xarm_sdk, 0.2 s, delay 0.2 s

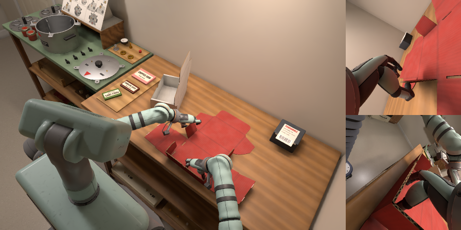R 444 -42 14, 14 2 -99, -5 100 1, 76, tips 13 -6 104, 17 83 105, 3 84 105. L 609 111 60, 44 -7 -90, -61 71 -35, 25, tips 13 -14 90, 13 -66 91, 5 -37 62. Base. Camera -64 -301 1005, 52 42 -75, 65 -76 4
right.set_servo_cartesian([443.5, -41.9, 13.7, 179.3, 7.9, -177.3])
right.set_gripper_position(805)
right.move_thumb(13.3, -5.6, 104.4)
right.move_index(17.0, 83.0, 105.3)
right.move_middle(3.3, 83.7, 105.2)
left.set_servo_cartesian([608.6, 110.7, 59.9, -158.5, 15.4, -133.3])
left.set_gripper_position(263)
left.move_thumb(13.2, -13.6, 90.1)
left.move_index(13.3, -65.8, 91.4)
left.move_middle(5.3, -36.5, 62.5)
base.move(0.0, 0.0, 0.0)

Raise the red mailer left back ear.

right.set_servo_cartesian([445.2, -43.3, 4.7, 180.2, 7.8, -177.2])
right.set_gripper_position(803)
right.move_thumb(13.1, -5.1, 104.5)
right.move_index(18.1, 84.1, 105.2)
right.move_middle(3.3, 83.9, 105.2)
left.set_servo_cartesian([606.9, 60.3, 51.9, -160.7, 7.7, -145.5])
left.set_gripper_position(258)
left.move_thumb(19.2, -14.6, 89.1)
left.move_index(13.6, -66.0, 91.6)
left.move_middle(5.1, -36.5, 63.0)
base.move(-0.1, -0.1, 0.0)
